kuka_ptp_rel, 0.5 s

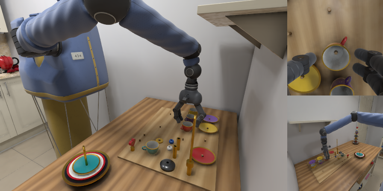R joints 103 7 -114 90 -67 12 -1, 771 102 67, 0 0 -100, -99 11 0, 70, tips 0 -47 177, 15 45 178, -15 45 178. Torso joints 662. Base. Camera 954 -622 475, -50 79 -35, 85 53 -1

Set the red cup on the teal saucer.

PTP_REL {A1 -1.07, A2 -0.19, A3 -0.40, A4 -0.41, A5 0.51, A6 -0.92, A7 -0.16}
GRIP(70.1)
